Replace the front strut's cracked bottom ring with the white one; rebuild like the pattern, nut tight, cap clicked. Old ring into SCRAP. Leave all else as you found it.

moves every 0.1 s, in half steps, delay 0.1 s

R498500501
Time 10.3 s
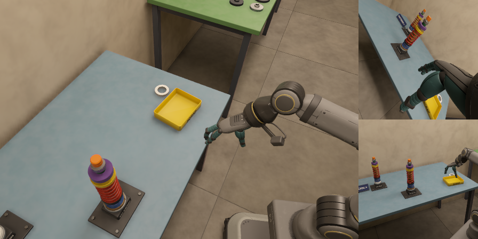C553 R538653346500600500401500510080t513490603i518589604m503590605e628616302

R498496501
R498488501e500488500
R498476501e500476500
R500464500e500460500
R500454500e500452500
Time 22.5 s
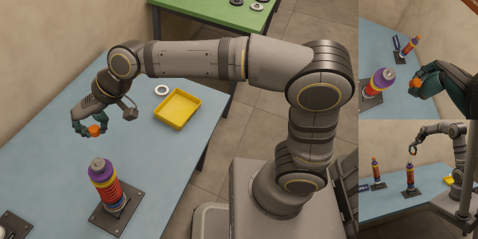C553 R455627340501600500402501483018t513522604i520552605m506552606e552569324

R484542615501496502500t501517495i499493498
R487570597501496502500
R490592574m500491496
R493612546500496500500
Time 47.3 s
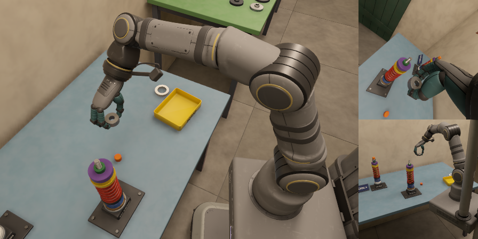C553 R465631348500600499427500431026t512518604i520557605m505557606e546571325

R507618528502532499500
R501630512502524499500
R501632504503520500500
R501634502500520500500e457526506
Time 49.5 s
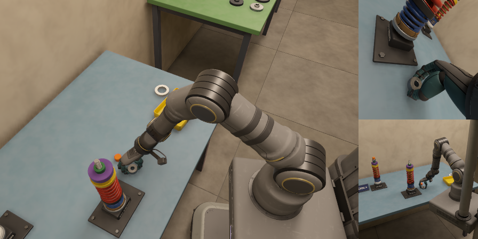C553 R466711353500600500404500472028t512516605i520557605m505557605e520597337

Rt500498500i500503500m500503500
Rt500492500i500510500m500510500
R500496500t501485499i499517499m500517499
R500472500t501478498i499524498m500524498
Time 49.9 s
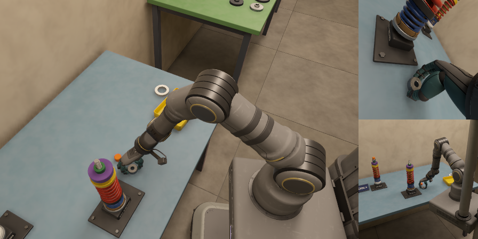C553 R466711353500600500404500472039t512512605i520564605m505564605e520597337

R497444500497502500500t501480499i499523498m500524498
R495420497489504499500t500486499i500514499m500515500
R492412493478508497500t500495500i501505500m500505501
R491414492466512496500
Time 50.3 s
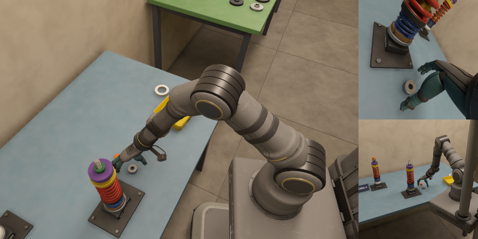C553 R466702352500600497404499473080t513490603i519590604m505590604e525590335

R491420492462514497500i500499501
R491424492459516497500t500501500
R490426490459516497500
R491428489459516497500
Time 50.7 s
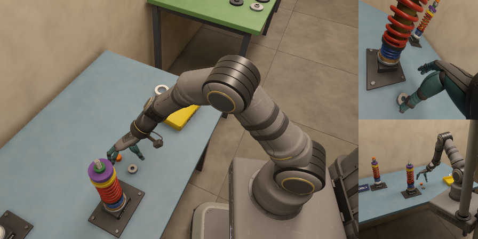C553 R464687350501597474402496482080t513490603i520588605m505589605e529585336

R491428489461514495500
R493428491461514495500
R491428492459516497500
R493430491459516497500
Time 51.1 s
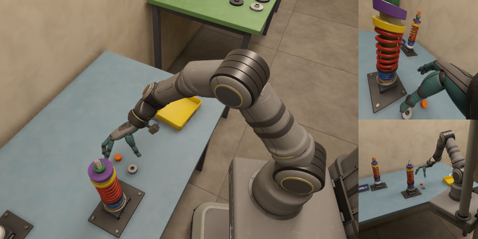C553 R463674347500588452400495492080t513490603i520587605m505589605e532583336

R491430489459516497500
R491430489459514497500
R491436489459514497500
R493460488460514498500
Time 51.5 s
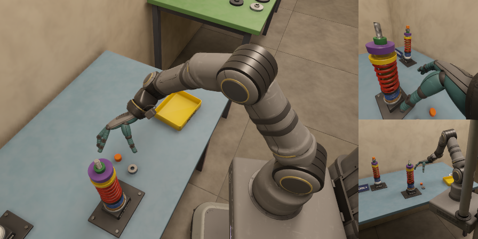C553 R461661345496573432400497503080t513490603i519587605m505589605e535581337

R494486487462514497500
R498502491473510498500
hold
R500502500
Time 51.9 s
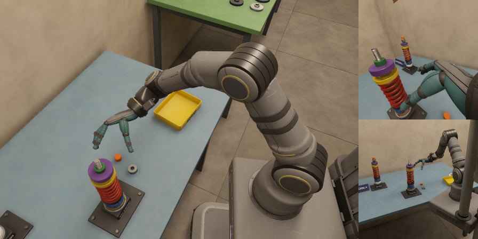C553 R460658342491558419401500511080t513490603i519587605m505589605e534582339

hold
hold
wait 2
R499500498
hold
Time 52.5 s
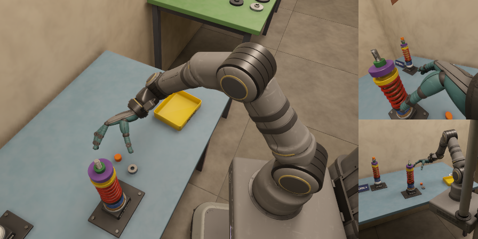C553 R460658342491557419401500511080t513490603i519587605m505589605e534582339

R500500497
hold
hold
hold
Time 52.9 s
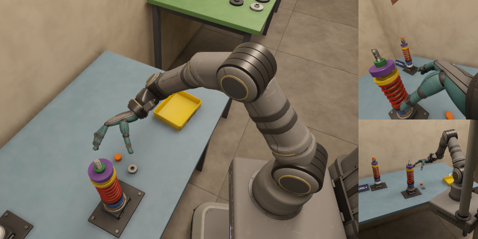C553 R460658342491557419401500511080t513490603i519587605m505589605e534582339

R495506461t500504501i500497500m500497500
R491510423t500506501i500495500m500495500e500486467
R488512400t500505501i501496500m500495500
R489512409i501500499m500495500
R492510432t500502500i501502498m500495500
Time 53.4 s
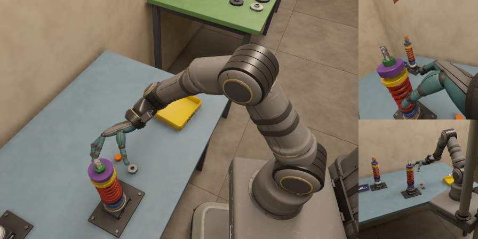C553 R459660329491557419401500511074t513495604i520580607m505584605e534580334

R495506455t500502500m500495500
R498502478t500502499i500507498m500495500
Rt500502499m500495500
R499500498t500504500m500495500
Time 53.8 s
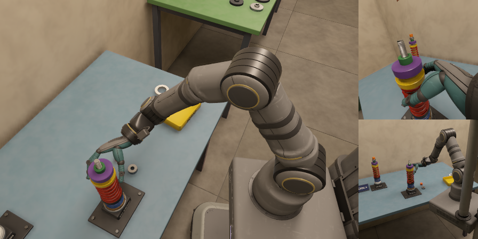C553 R458661322491557419401500511070t513498604i520585605m505578605e534579332

Rt500506500m501495500
Rt500506500m501495500
Rt500505500m500498500
Rt500501500i500499500m500499500
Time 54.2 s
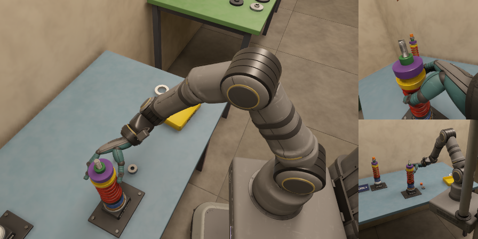C553 R458661321491557419401500511063t513504604i520587605m505573605e534579332

Rt500517499i499491502m500492499
Rt502534494i499482503m500483497
Rt503545487i499476503m499476494
Ri499482501m499475493
Rt503544485i499482499m499472492
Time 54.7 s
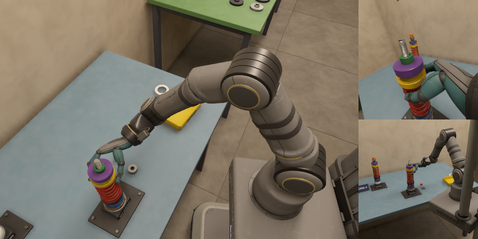C553 R458661321491557419401500511053t513508605i519576608m505573605e534579332

hold
R498496501t504545484i499484499
R498476501
R498452501
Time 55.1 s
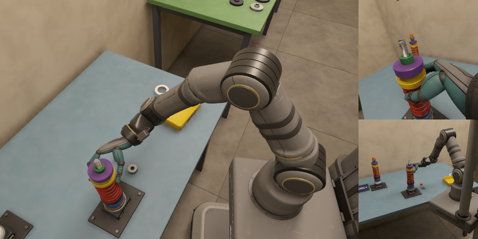C553 R458661321491557419401500511052t513509605i519575607m505573605e535579331

R498426501
R501412502
R501402502
R501402504
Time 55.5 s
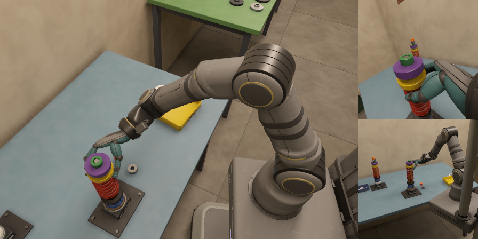C553 R458649321491558419401500511052t512509605i518575607m504574605e542574329

R500402503
R500406503
R501406502
R501406502
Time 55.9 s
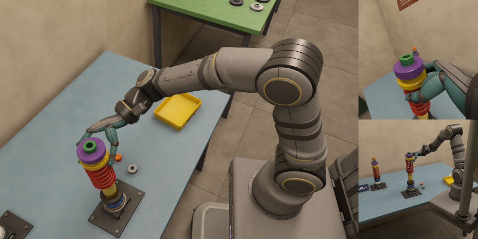C553 R458632322491558419401500511052t512509605i518575607m504574605e549570326

R501406502
R500406503
R500406503500502500500
R496408508500504500500
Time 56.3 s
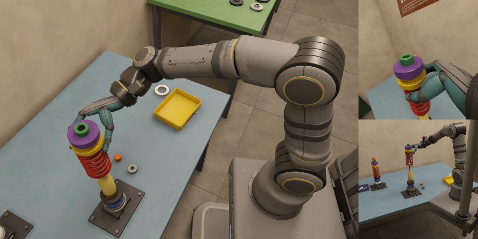C553 R458617322491558419401500511052t512509605i518575607m504574605e555568324

R481422530500512500500
R462440558500522500500
R442472584500534500500
R432496597498540501500
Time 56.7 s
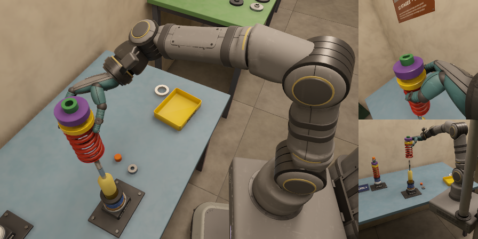C553 R453604328484558420402501520052t512509605i518575607m504574605e554568325

R430524601498542501500
R432544597501540502500
R443572583501536502500
R456596563501528502500
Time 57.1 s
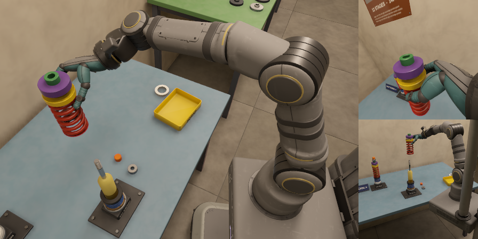C553 R440609345465558426410500543052t512509605i518575607m504574605e545572329

R474618538500518500500
R488628520500510500500
R498634507500506500500
R503632500500504500500e460532517
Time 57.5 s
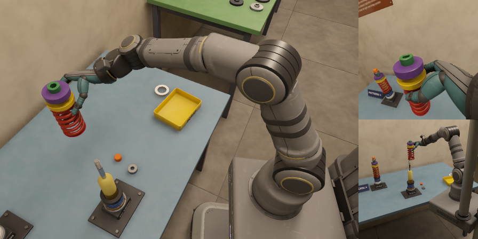C553 R435630352457558430415500552052t512509605i518575607m504574605e538577333

R503632500
R504630499500502500500
R503630500500504500500
R503630500
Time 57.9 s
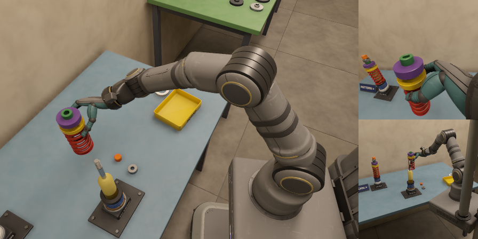C553 R435654352456558431416500554052t512509605i518575607m504574605e530584337

R503630500
R503626500500502500500
R504612502
R503590500
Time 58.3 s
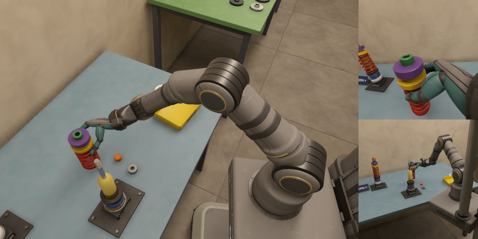C553 R435678352455558432417500555052t512509605i518575607m504574605e522597342

R503554500
hold
hold
hold
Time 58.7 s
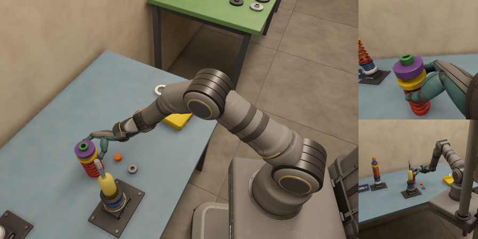C553 R435688352455558432417500555052t512509605i518575607m504574605e520602343

hold
hold
R501494502
R501492502
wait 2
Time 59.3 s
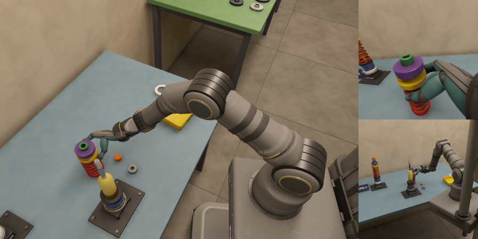C553 R435687352455558432417500555052t512509605i518575607m504574605e520601343

hold
R503504500
R503512500
R501518502498500501500
R501516502
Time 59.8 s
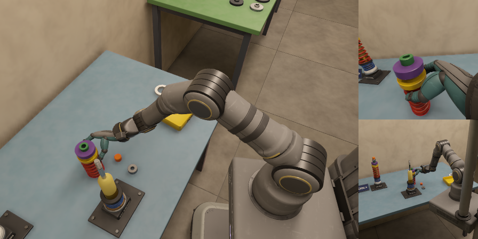C553 R435689352455558432417501555052t512509605i518575607m504574605e519603343

R501510502
hold
hold
R502500499t505535491i500487500m500478495
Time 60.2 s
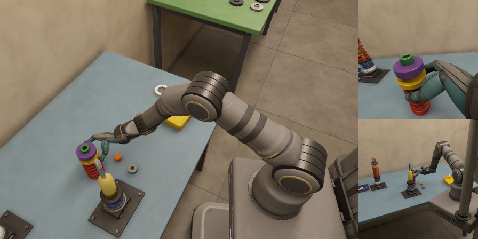C553 R435691352455557432417500555053t512509605i519575607m505574605e519605344

R503500498t501512499i500496500m500492499
Rt500499500i500501500m500501500
Rt499499500
R503500500t500498499i500501500m500501500
Ri500501500m500501500
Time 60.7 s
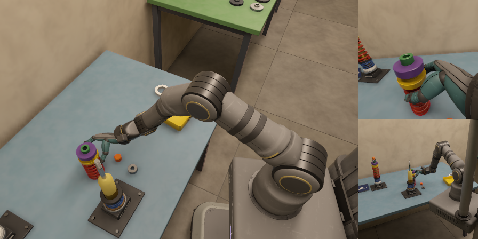C553 R436691352455557432417500555058t512506605i519577607m505576605e519604344

Rt500495499i500505499m500505500
Rt500487499i500509498m500511500
Rt501483499i501509498m500513500
Rm501508500
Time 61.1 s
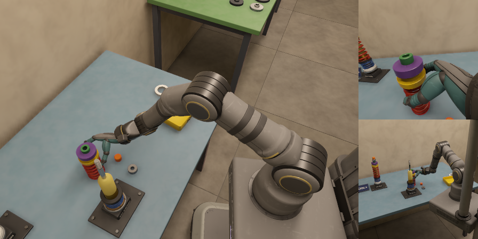C553 R436691352455557432417500555079t512495604i519586605m505587606e519604344

Ri501503499
R501498504t500499500
R512492521
R525484539
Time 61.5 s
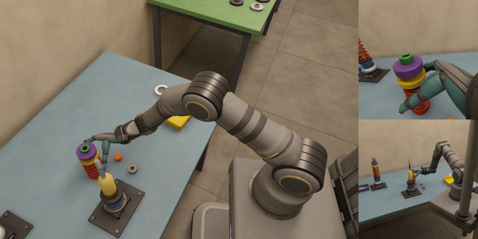C553 R436691353455557432417500555080t513489603i520589604m506590606e519604344

R543478548t500501500
R558478541500498500500
R580484518500496500500
R600490495502492499500
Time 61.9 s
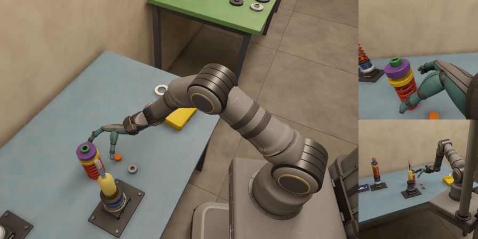C553 R446687360455557431416500555080t513489603i520589604m506590606e523600347

R605490468503486498500
R595488453508478497500
R561484442510470497500
R525482435512464496500
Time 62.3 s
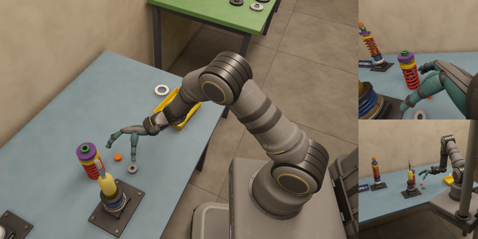C553 R463686353463561429411499546080t513489603i520589604m506590606e528592346

R493480429513460494500
R478480431515458493500
R473490437515460496500
R475502446513464494500
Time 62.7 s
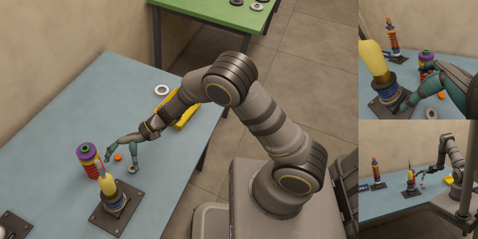C553 R461683341483568429403499522080t513489603i520589604m506590606e528589340

R484508464508474497500
hold
hold
R500498500
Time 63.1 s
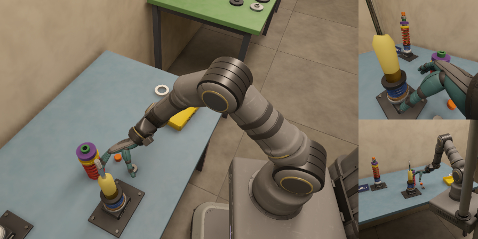C553 R460684336492571430401500511080t513489603i520589604m506590606e526590339

hold
hold
hold
R498500501
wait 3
R495514471t500504501i500494501m500497499
R491526443t500507502i500491501m500495500
R489534425m500495500e482510474
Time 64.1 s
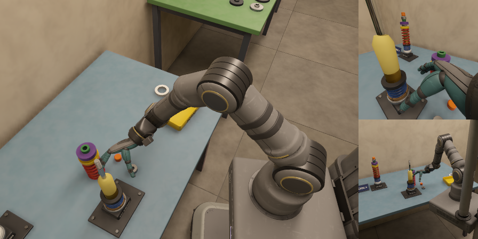C553 R459685334492570429401500511080t513491603i520585605m506588605e525591338

R491532433i500494500m500494500
R494524451t500503500i500495500m500495500
R497516467i500494500m500495500
Ri500494500m500495500
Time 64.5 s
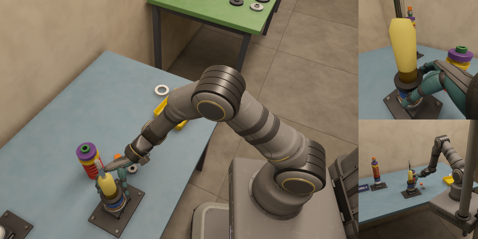C553 R457690322492570429401500511068t513498606i520576605m506581605e522593334

Rt500501499i500494500m500495500
Rt500503500i500495500m500495500
Rt500504500i500499500m500495500
Rt499505500i500501500m500495500
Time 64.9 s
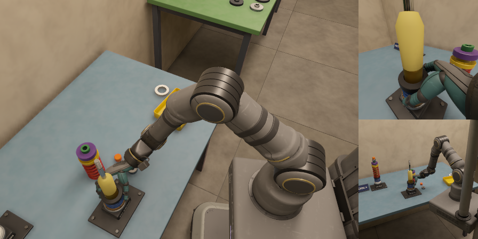C553 R457691321492571430401500511060t513500605i520570605m505575605e522593334

Rm500495500
Rt500499500m500495500
Rm500495500
Rt500504500i500498500m500499500
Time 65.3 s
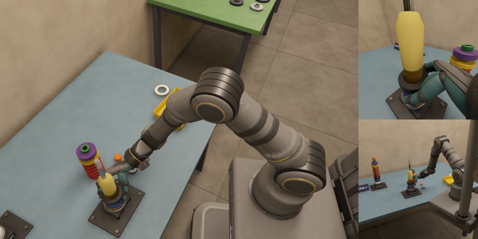C553 R457691321492570430401500511056t513501605i520572605m505569605e522593334

Rt500514500i500494500m500495499
Rt501522499i499490500m500492498
Rt501523498i499489499m500489497
Rt501523498i499488499m500488498
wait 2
R500478500m499488497
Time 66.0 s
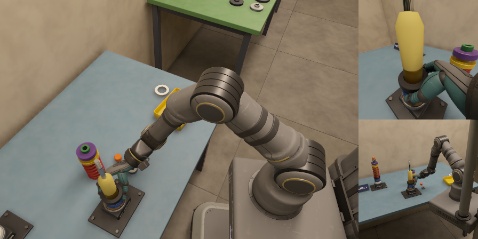C553 R457691321492570430401500511051t513505605i520569605m506568605e522593334

R500454500
R500422500
R500404500
R498392501
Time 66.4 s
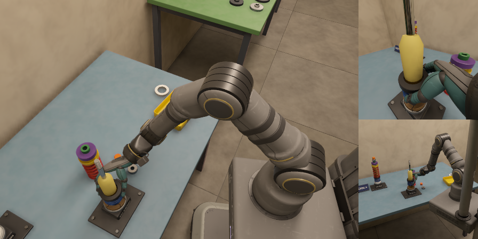C553 R457680321492571430401500511051t512505605i520569605m505568605e527585332

R500392500
R500392503
R501392502500500500500
R500390500
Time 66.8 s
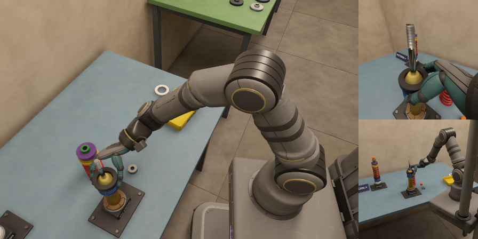C553 R457661321492571430401500511051t512505605i520569605m505568605e538576328

R500390500
R498392501
R500392503
R498392501
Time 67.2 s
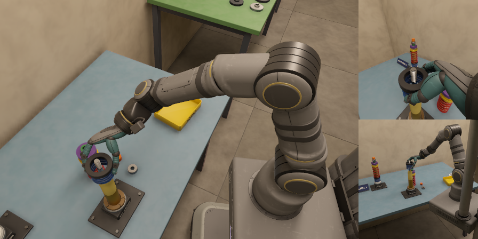C553 R457642321492571430401500511051t512505605i520569605m505568605e548570325

R501392504
R506400521500504500500
R515412544500508500500
R525446577500512500500
